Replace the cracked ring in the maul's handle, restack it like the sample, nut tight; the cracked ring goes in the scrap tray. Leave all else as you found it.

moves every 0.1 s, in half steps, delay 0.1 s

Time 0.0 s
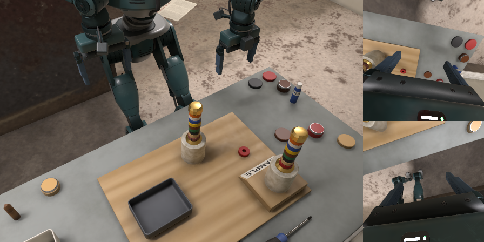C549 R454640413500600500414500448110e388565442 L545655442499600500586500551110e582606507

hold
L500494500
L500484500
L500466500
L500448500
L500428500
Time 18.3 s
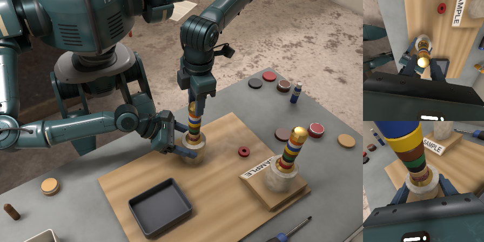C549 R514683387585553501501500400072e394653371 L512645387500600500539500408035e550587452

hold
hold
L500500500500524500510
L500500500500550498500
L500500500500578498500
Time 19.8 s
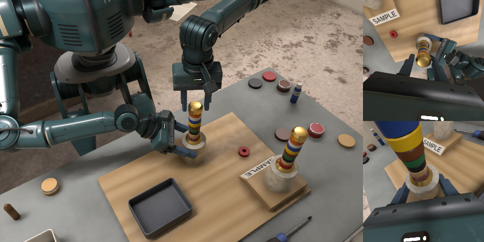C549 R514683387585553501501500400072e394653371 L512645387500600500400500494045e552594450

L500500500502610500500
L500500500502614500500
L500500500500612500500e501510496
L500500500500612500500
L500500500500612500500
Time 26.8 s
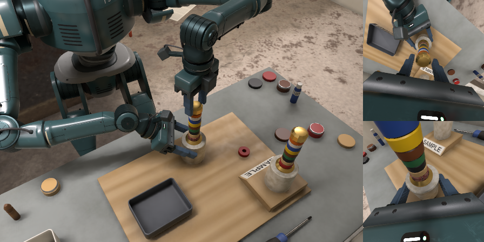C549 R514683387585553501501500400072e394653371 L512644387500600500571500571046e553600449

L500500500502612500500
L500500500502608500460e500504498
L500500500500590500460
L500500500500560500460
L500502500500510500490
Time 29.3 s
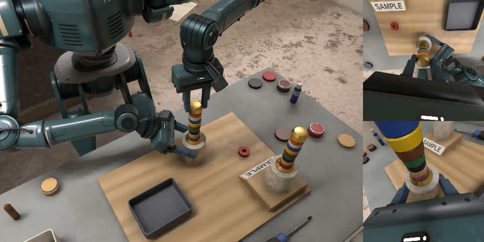C549 R514683387585553501501500400072e394653371 L512644387500600500408500460036e552593451

L500500500500388500500e496484503
L500500500500388500500
L500500500500388500500
L500500500498388500500
L500500500498392500500e495482505
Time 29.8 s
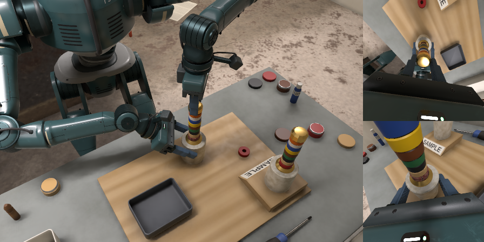C549 R514683387585553501501500400072e394653371 L512644387500600500478500402036e551589451

L500500500498412500500
L500500500498438500500
L500502500498464500500
hold
hold
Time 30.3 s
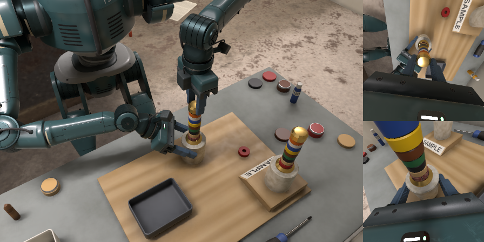C549 R514683387585553501501500400072e394654371 L512644387500600500548500412036e550586452

hold
L502502500500524500510
L502502500500552500500
L500500500500580498500
L500498500500600498500
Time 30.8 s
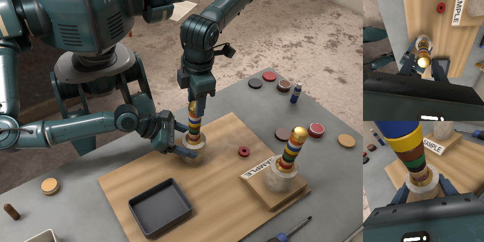C549 R514683387585553501501500400072e394654371 L512644387499600500531500405045e550587452

L500500500500608500500e504510499
L500500498500610500500
L500502500500614500500
L500500500500612500500
L500500500500612500500
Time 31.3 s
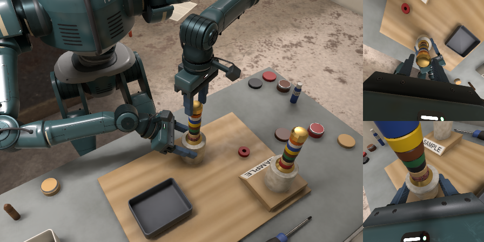C549 R514683387585553501501500400072e394653371 L512644387500600500429500430046e552591451

L500500500500610500500e502510498
L500500500502610500500
L500500500500612500500
L500500500500614500500
L500500500500612498500e500506498
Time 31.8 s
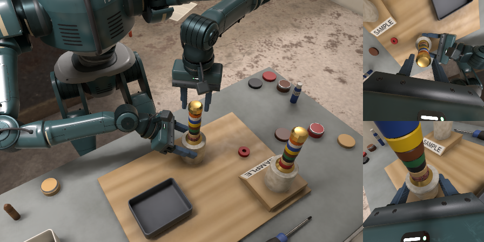C549 R514683387585553501501500400072e394653371 L512644387500600500403500526046e552595450

L500500500500612500500
L498500500500610500500
L500502500500612500500
L500500500500612498500
L500500500502612498500e500504498
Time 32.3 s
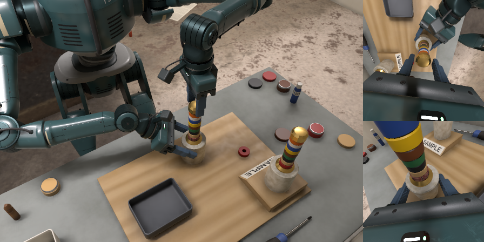C549 R514683387585553501501500400072e394653371 L512644387500600500474500597046e553598450

L500500500502612500500
L500500500500612500500
L500500500500612500500
L500500500502610500500
L500500498500612500500e500504498
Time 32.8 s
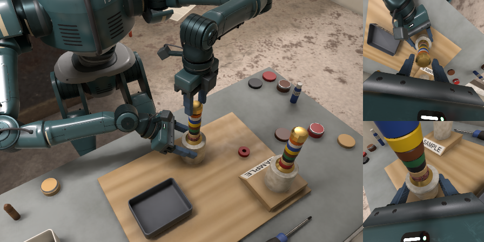C549 R514683387585553501501500400072e394653371 L512644387500600500571500571046e553601449

L500502500500612500500
L500500500500608498460
L500500500500588498460
L500500500500560500460
L500500500500510500463
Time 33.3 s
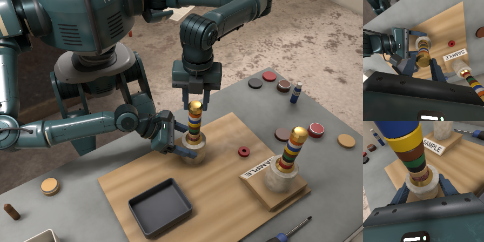C549 R514683387585553501501500400072e394653371 L512644387500600500599500486036e553603448

L500500500500464500500
L500500500500424500500e500492502
L500500500500400500500
L500500500500390500500
L500500500500388500500e499486504
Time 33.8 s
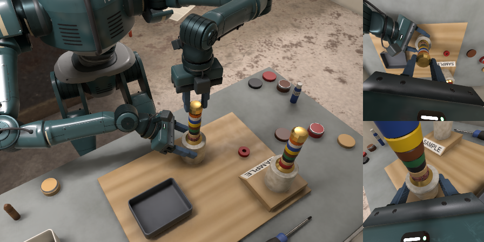C549 R514683387585553501501500400072e394653371 L512644387500600500592500540036e553602448

L500500500500388500500
L500500500498388500500
L500500500498388500500
L500500500498386502500e499488506
L500500500498388502500
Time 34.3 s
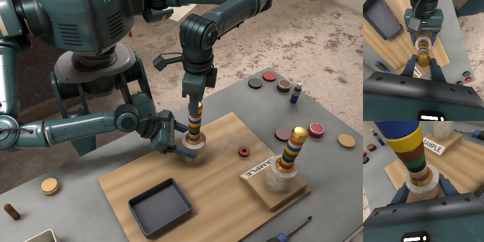C549 R514683387585553501501500400072e394653371 L512644387500600501511499599036e553599449

L500500500498390500500
L500500500498390500500
L500500500498388500500e499484506
L502500500498388498500
L500500500500386498500
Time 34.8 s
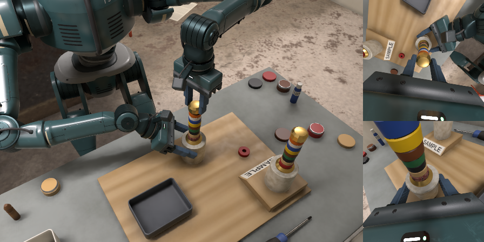C549 R514683387585553501501500400072e394653371 L512644387499600500419499559036e553596450

L500500500500388500500
L500500500500388500500
L500500500500390500500e498486504
L500500500500388500500
L500500500500388500500
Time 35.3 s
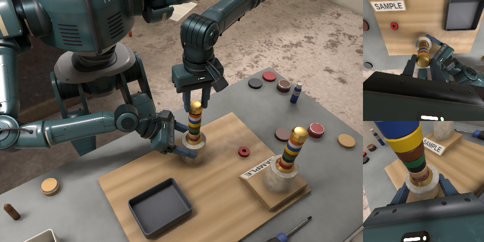C549 R514683387585553501501500400072e394653371 L512644387499600500408500460036e552593451

L500500500500388500500e496484503
L500500500500388500500
L500500500500388500500
L500500500500388500500
L500500500500392500500e496482503
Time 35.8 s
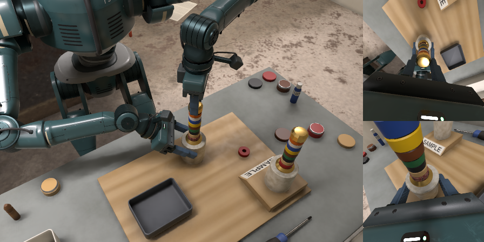C549 R514683387585553501501500400072e394653371 L512644387500600500479500402036e551589451

L500500500500410500500
L500500500498436500500
L500500500500466500500
L500500500500488500500
hold
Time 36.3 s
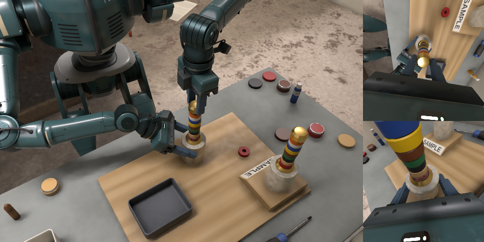C549 R514683387585553501501500400072e394653371 L512644387500600500547500412036e550586452

hold
L500500500500522500510
L500500500500550500500
L500500500500580500500
L500500500500600500500
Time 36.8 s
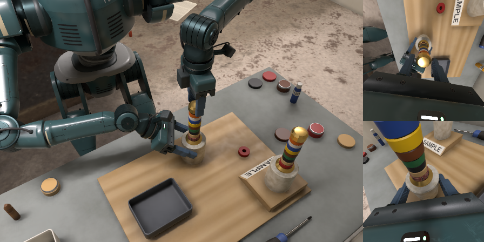C549 R514683387585553501501500400072e394653371 L512644387500600500523500403046e550587452

L500500500500608500500e502510498
L500500500500610500500
L500500500500610498500
L500500500500612498500
L500500500500612500500
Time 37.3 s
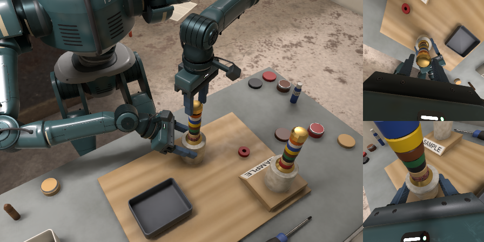C549 R514683387585553501501500400072e394653371 L512644387500600500429500429046e551591451

L500500500500610500500e502508498
L500500500500610500500
L500500500500612500500
L500500500502612500500
L500502500502612500500
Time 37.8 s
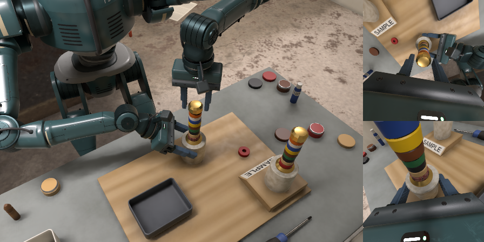C549 R514683387585553501501500400072e394653371 L512644387500600500403500526046e552594450

L500500500500612500500e501510496
L500500500500612500500
L500500500500612500500
L500500500500612500500e500506498
L500500500500612500500
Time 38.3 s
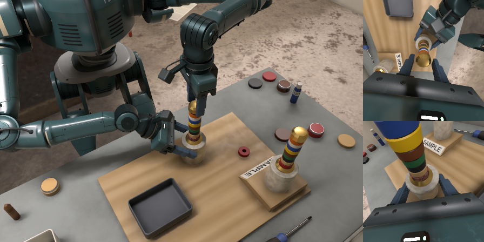C549 R514683387585553501501500400072e394653371 L512644387500600500474500597046e553598449

L500500500500612500500
L500500500500612500500
L500500500500612498500
L500500500500612498500e500504498
L500500500502612500500
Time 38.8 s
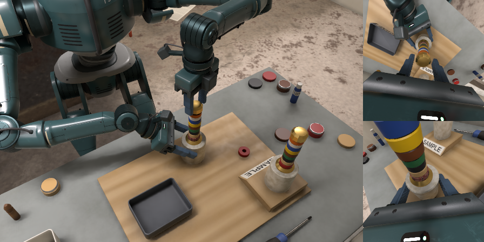C549 R514683387585553501501500400072e394653371 L512644387500600500571500571046e553601449

L500500500502612500500
L500502500500608500460
L500500500500588500460
L500500500500558500460
L500500500500510500500
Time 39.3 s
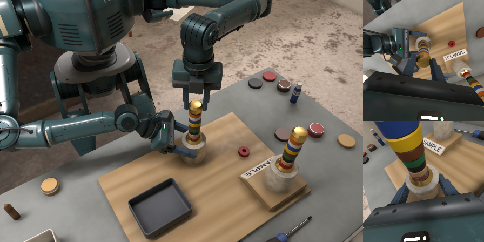C549 R514683387585553501501500400072e394653371 L512644387500600500599500486036e553603448

L500500500500464500500e498492500
L500500500500424500500
L500500500500400500500
L500500500500390500500e498486502
L500500500500388500500
